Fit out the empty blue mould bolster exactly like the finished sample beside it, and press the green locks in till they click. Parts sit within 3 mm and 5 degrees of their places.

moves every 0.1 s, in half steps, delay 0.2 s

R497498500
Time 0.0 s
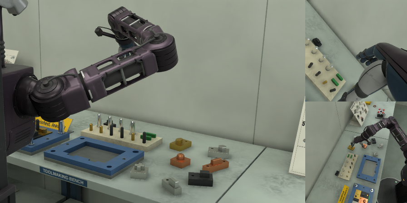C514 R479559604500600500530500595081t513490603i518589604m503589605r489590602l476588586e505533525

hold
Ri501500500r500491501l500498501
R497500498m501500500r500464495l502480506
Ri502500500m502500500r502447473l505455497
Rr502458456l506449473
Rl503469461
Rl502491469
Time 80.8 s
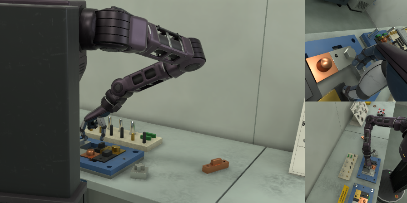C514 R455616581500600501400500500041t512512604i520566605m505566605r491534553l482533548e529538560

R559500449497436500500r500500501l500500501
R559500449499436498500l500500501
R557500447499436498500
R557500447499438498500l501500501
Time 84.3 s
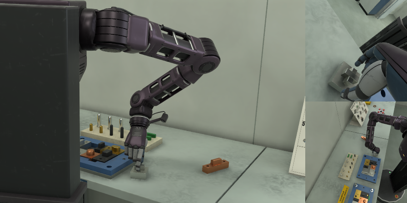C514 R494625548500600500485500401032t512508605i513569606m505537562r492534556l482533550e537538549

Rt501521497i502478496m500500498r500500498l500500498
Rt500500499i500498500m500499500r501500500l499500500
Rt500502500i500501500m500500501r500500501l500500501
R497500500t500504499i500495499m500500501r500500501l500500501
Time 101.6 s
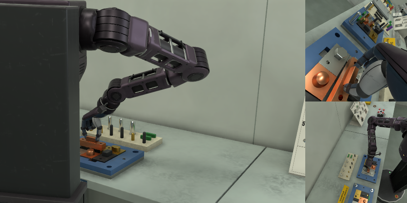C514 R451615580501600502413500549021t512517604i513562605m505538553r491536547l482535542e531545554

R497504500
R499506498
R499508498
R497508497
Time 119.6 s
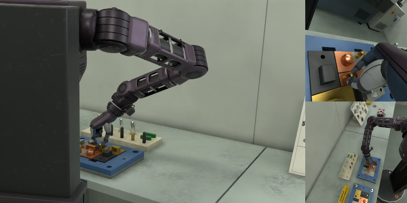C514 R459620576500600499403499474002t513528604i513550605m506537556r492535550l482534546e531544556

hold
Rt500502499i500498499
R499498498t500501500i500499500
R499496498t500498500i500502500
R497494500t500496500i500504500
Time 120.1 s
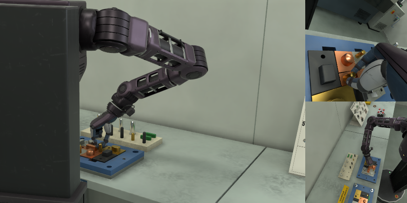C514 R459620576500600499403499474003t513528604i513550605m506537556r492535550l482534546e530544556

R497488500t500496500i500504500
R501478504500502500500m500500501r500500501l500500501
R513466521502508499500m500500502r500500502l500499502
R527460543502516499500t500499500i499501500l501499502
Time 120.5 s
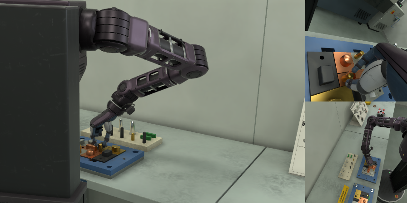C514 R459618576500600499403499475008t513524604i513554605m506537557r492535550l482534546e531543556

R544470568500526500500m499500502r500500502l501499502
R559486589500536500500i500501500l501499502
R567500601500540500500m500500502r500500502e501492502
R567506604502540499500m500500502l500500501
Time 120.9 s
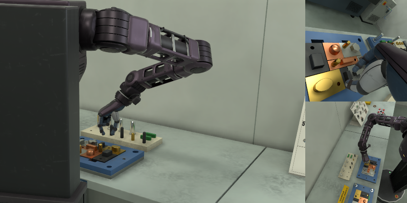C514 R467611587500600500401500489010t513523604i512555605m505537559r492535553l482533548e534539554

R560510596502536499500m500500502
R550516578500530500500m500500502r500499501
R537518558502522499500
R523518536502514499500
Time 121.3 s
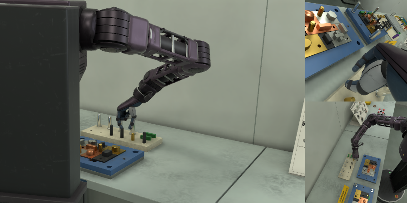C514 R480613608500600499401500517010t513523604i513556605m505537561r492535554l482533550e533539555

R510516518502508499500
R501512507502504499500
R498506501
hold
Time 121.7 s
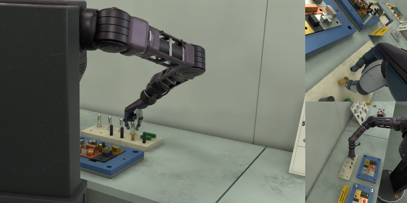C514 R485617616500600500403500526010t513523604i513556605m505537562r492534555l482533550e530543557

hold
R499514498
R499526498
R497526497
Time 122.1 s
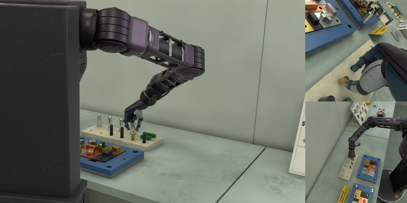C514 R485618616500600500403500526010t513523604i513556605m505537562r492534555l482533550e529543558

R497520497
R499510498
hold
hold
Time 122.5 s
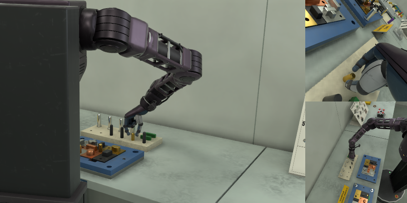C514 R485623616500600500403500526010t513523604i513556605m505537562r492534555l482533550e527547558

hold
R497500500t500505500i500495500
hold
Ri500495500
Rt500504500i501494500
Rt500504500i501494500
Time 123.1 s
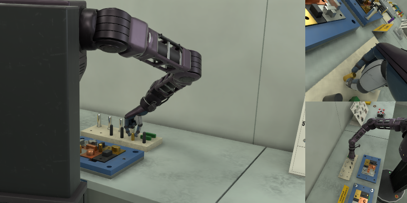C514 R485623616500600500403500526005t513527604i513552606m505537562r492534555l482533550e527547558

Rt500501499i500498499
Rt501506498i501494497m500500499r500500499
Rt501510496i501491496m500500497r500500497l501500498
Rt501510497
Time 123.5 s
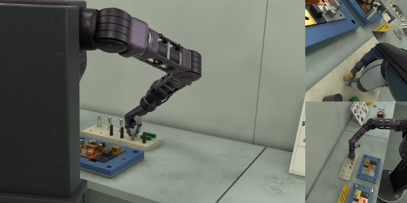C514 R485623616500600500403500526003t513528605i513549606m505537562r492534555l482533550e527547558

Rm500500497l501500498
Rt501508498m500500497r500500498l500500498
R497496500r500500498l500500498
R497488500
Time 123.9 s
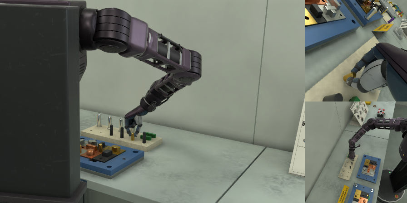C514 R485623616500600500403500526002t513529604i513549605m506537559r492534552l483533547e527547558

R497476497t501509497m500500497r500500498l500501498
R498458494e519468497
R494442487
R480438459m500500498r500501498l500501499
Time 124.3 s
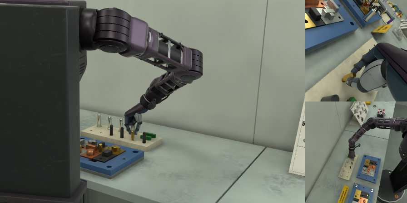C514 R485620616500600500403500526002t513529604i513549605m506537556r492534550l482533545e528546558

R468442430
R457462405
R451482389e532472461
R447494385m500501499r500501499l500501499
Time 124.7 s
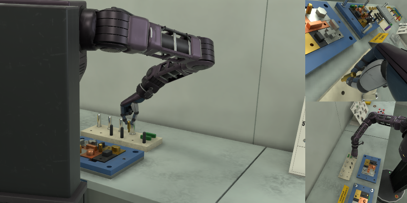C514 R481608606500600501403500526002t513529604i513549605m506537553r492535548l482534544e535537553

R447498385
R447502385
R451506389
R455514404
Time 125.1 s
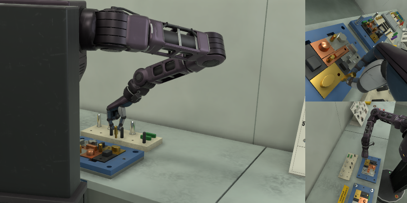C514 R470607582500600501403500526002t513529604i513549605m506538552r492535547l482535543e541532545

R463520421
R474526449
R485528473
R494522490
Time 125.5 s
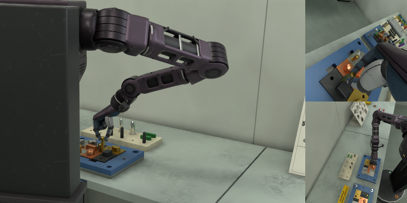C514 R462610562500600500403500526002t513529604i513549605m506538552r492536547l482535543e543539539

R497514497
hold
hold
hold
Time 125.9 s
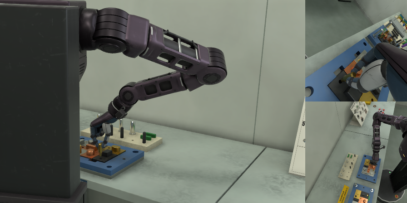C514 R461614560500600500403500526002t513529604i513549605m506538552r492536547l482535543e542543538

hold
R498500501
R498502501
hold
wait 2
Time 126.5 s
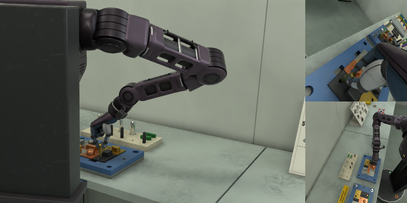C514 R461615561500600500403500526002t513529604i513549605m506538552r492536547l482535543e542543538

R498500501
R498502501498500501500
R498506501
R497506500
R499506498
R499508498
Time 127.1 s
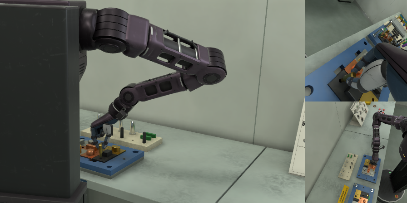C514 R461615561500600499403500526002t513529604i513549605m506538552r492536547l482535543e541543538

R497510500
R497510500
R498510501
R499510498
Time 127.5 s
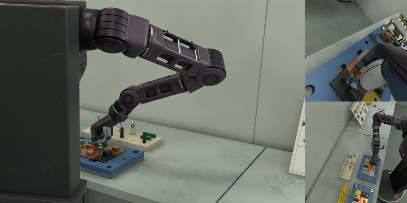C514 R461617561500600499403500526002t513529604i513549605m506538552r492536547l482535543e541544538

R497508500
R497508500
R498508501
hold
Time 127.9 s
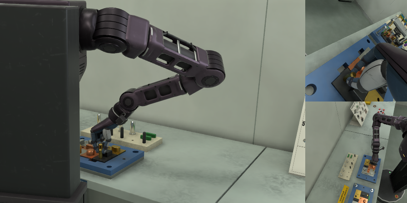C514 R461619561500600499403500526002t513529604i513549605m506538552r492536547l482535543e541546538

hold
hold
Rt500504499i500496499
R497498500t501500500i500499500
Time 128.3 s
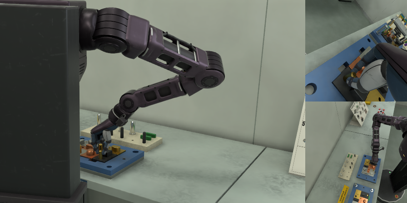C514 R461620561500600499403500526002t513529604i513549605m506538552r492536547l482535543e540546538

Rt500498500i500502500
R497496500t500496500i500504500
R498488501t500494500i500507500m500500502r500500501l500500501
R500480506m500497504r500498503l500498504
R500470527499504496500t500497500m500500505r500499505l500499503
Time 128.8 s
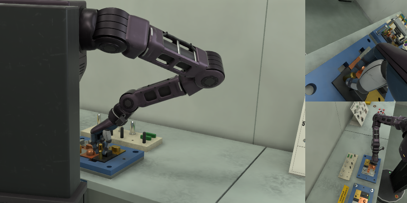C514 R461620561500600499403500526006t513526604i513551605m506538552r492536547l482535543e540546538

R498466552498506491500m500500505r500499503l501498504
R499472581497508487500m500500505r500500502l501499503
R499480605497512484500m499500504r500500502l501499503e468474570
R499488618497514484500m499500503
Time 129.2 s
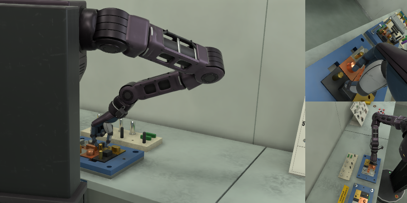C514 R462614566502600499404503528013t513522604i513557605m506537558r492534551l482534546e540543542

R501492622498514489500r500500502
R503496625499514496500m500500501l500500501
R505498624503514503500r500500502
R505502621506514510500
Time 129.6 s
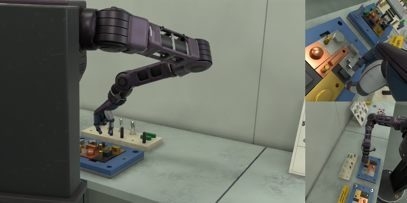C514 R462611590512599495408513537013t513521604i513557605m505537562r492534554l482533549e532538556

R505506618509514513500
R505514602509512513500
R503522582508510512500
R502528551
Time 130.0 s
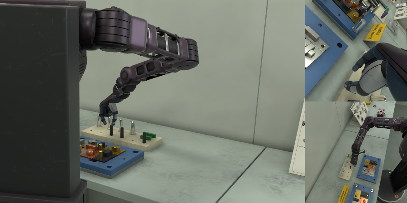C514 R463612616506600496411507546013t513521604i513557605m505537562r492534555l482533550e524540565

R502532520504502502500
R501526504e490512501
R499516498
R499506498
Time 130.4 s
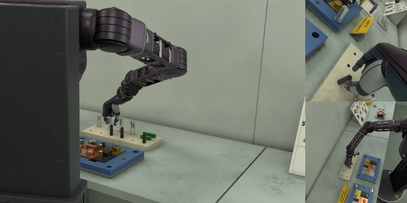C514 R464617628500600499413500550013t513521604i513557605m505537562r492534555l482533550e517546568

hold
R499500498
hold
hold
hold
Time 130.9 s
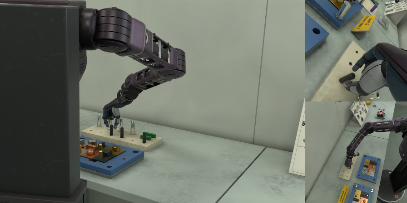C514 R464619628500600500413500550013t513521604i513557605m505537562r492534555l482533550e516547568

hold
R497498497
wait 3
R499500498t500505500i500495500
R499502498
R499502498i500494500
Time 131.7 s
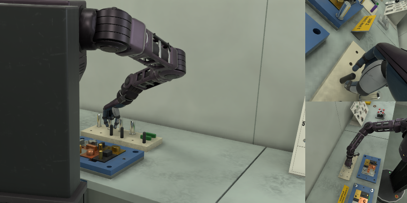C514 R464619628500600500413500550013t513522604i513557606m505537562r492534555l482533550e516547568

Rt500504500i500494500
Rt499504500i500494500
Ri501494500
Rt500503499i501495498
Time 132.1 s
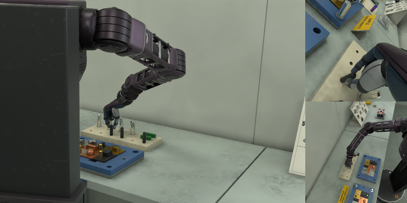C514 R464620628500600500413500550004t513527604i513550606m505537562r492534555l482533550e516547568

Rt501507497i501491496m500500498r500500498l500500498
Rt501509497i501491496m500500497
Rt501511497r500500497l501500498
Rm500500497l501500498
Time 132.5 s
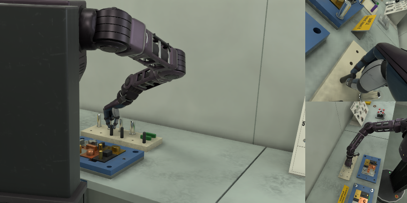C514 R464620628500600500413500550003t513527604i513547605m505537561r492534554l482533549e516547568

R499496498r500500498
R499488498t501509497m500500497r500500498l500500498
R499476498
R496458495i502491497m500500497r499500498l500500498
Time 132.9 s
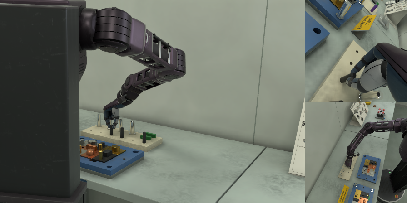C514 R464619628500600500413500550002t513528604i513548605m505537558r492534552l483533547e516547568

R489442488
R473438463m500500498r500500498l500501498
R453448435
R440472414t502509498m500501498r500501498
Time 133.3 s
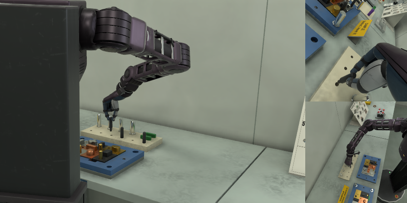C514 R463610627500600500413500550002t513528604i514548605m505537555r492534550l482533545e519542568

R433494405
R436510412e502516493
R445516426e493528495
R462518448e495528494
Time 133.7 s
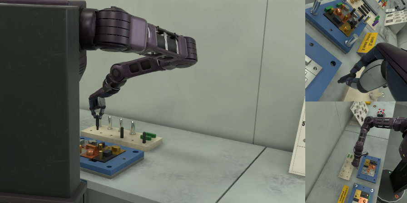C514 R451605609500600500413500550003t513528604i514548606m505538553r492535548l482534544e524538566

R478520469e495524494
R490518485e496516495
R495512494e497506500
R496506498
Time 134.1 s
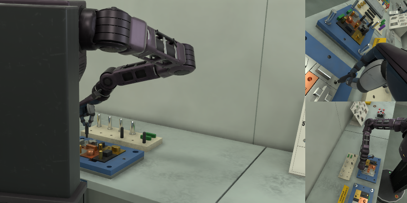C514 R444610599500600500413500550003t513528604i514548606m505538553r492535548l482534543e523543564

R497502500
hold
hold
hold
R500502500503500500500
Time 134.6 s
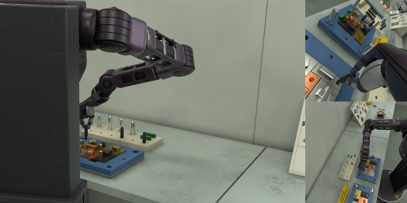C514 R444611599500600500413500550003t513528604i514548606m505538553r492535548l482534543e522544564

R500504500506500500500
R499506498
R499508498
R497510500
R497510500t502510497r500501499l500501499
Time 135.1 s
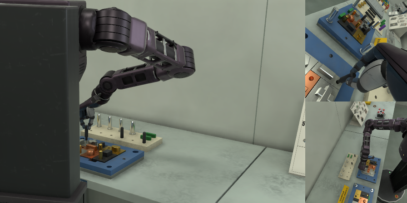C514 R444612599500600502413499550003t513528604i514548606m505538553r492535548l482534543e522545564

R499510498
R499508498
R499508498
R499510498
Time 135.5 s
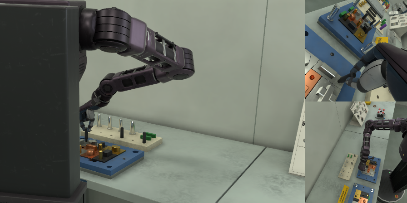C514 R444614600500600502413499550003t514528604i514548606m505538553r492535547l482535543e522546563

R499510498
R496508498
R496504498
hold
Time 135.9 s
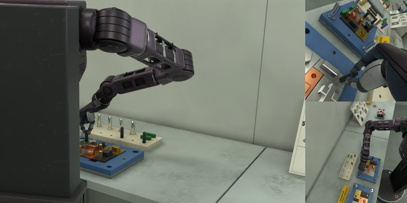C514 R444616599500600502413499550003t514528604i514548606m505538553r492535547l482535543e521548563

R499500498
hold
hold
hold
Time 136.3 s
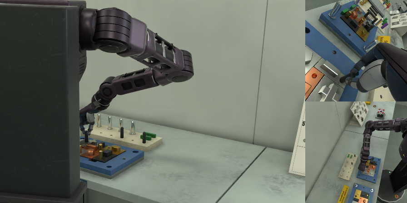C514 R444617599500600502413499550002t514528604i514548606m505538553r492535547l482535543e521548563

Rt500505499i500495499
R497498500t500499500i500499500
Rt500498500i500502500
R499496498t500496500i500504500
R500490500t500493500i500509500m500500502r500500501l500500501
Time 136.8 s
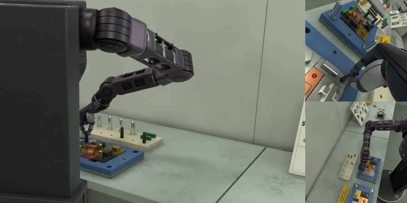C514 R444617599500600502413499550003t514528605i514549606m505538553r492535547l482535543e521548563

R503482503t499495500i499507500m500499505r500499505l500499504
R519476515t499498500i499504499m500499504r500499504
R539474529499500498500m500500505
R562482544496500498500m500501503r500500502l501498503
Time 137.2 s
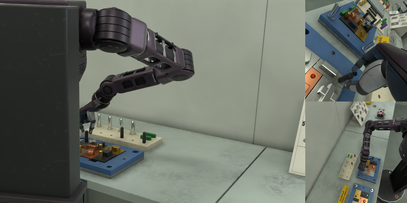C514 R444615600500600502413499550013t514521605i514556606m505538555r492535549l482534544e522547563

R576492556m500501503l501499503
R585502564498502501500m500500502r500500502
R586508565r500500502
R576516556l500500501
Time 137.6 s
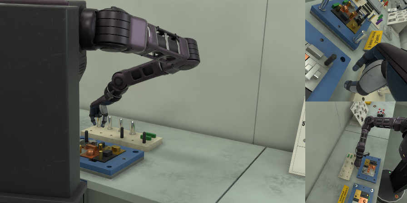C514 R456611608501600500413500550014t513521605i513557605m505538560r492534552l482532548e526538564

R559522544m500500501r500500502
R532526525
R511528509
R500522500m500499501
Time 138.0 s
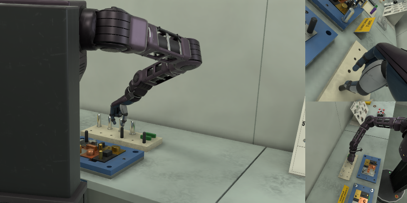C514 R473614621499600500414499551013t513521605i513557605m505537561r492534554l482532550e526539562

R499512498
R499506498r500499500
hold
hold
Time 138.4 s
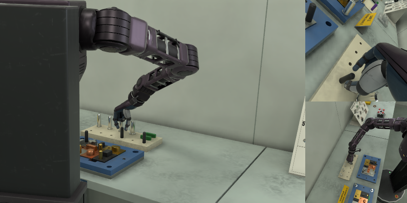C514 R475619622500600500414500551013t513521605i513557605m505537562r492534555l482532550e525543562

hold
Rt499505500i499496500
R497500497
Rt500505500i500496500
Rt500505500i500496500
